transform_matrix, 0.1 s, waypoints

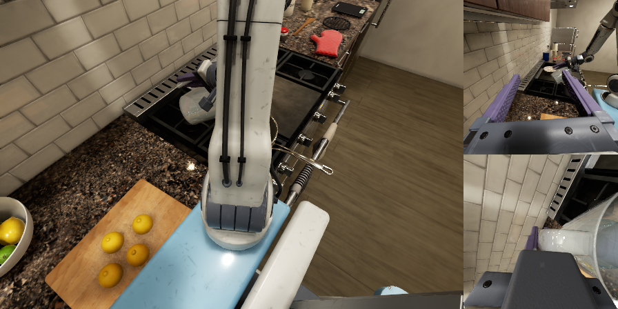R 629 -413 285, 89 1 -45, -43 -30 -85, 10. L 602 105 489, 27 -96 -8, -96 -27 11, 80. Camera 202 -59 678, 33 -47 -82, -81 -58 0
right matrix: 0.148 -0.429 0.891 0.629 -0.954 -0.301 0.014 -0.413 0.262 -0.852 -0.453 0.285; gripper: 0.010
left matrix: 0.122 -0.956 0.267 0.602 -0.045 -0.275 -0.961 0.105 0.991 0.106 -0.076 0.489; gripper: 0.080

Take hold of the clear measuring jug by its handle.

right matrix: 0.125 -0.346 0.930 0.618 -0.970 -0.239 0.042 -0.421 0.208 -0.907 -0.365 0.291; gripper: 0.000
left matrix: 0.122 -0.959 0.257 0.602 -0.047 -0.264 -0.963 0.105 0.991 0.105 -0.077 0.489
